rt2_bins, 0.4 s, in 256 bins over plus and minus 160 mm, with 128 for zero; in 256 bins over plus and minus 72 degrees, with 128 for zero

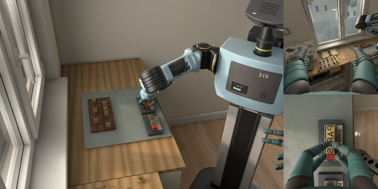R 54 -531 56, -28 -28 -92, -70 71 0, 4, tips 19 -10 132, 19 10 132, -19 18 131, -19 -19 131. L 406 152 377, 47 -88 -7, -88 -46 -14, 112, tips 19 66 131, 19 -66 131, -19 -66 131, -19 66 131. Base. Camera 1164 156 1039, -68 -44 -58, -54 84 0

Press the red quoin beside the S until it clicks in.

0 128 128 129 128 128 128 255 128 137 124 128 115 121 128 115 122 128 141 122 128 128 128 128 128 128 0 128 128 128 128 128 128 128 128 128 128 128 128 128 128 128
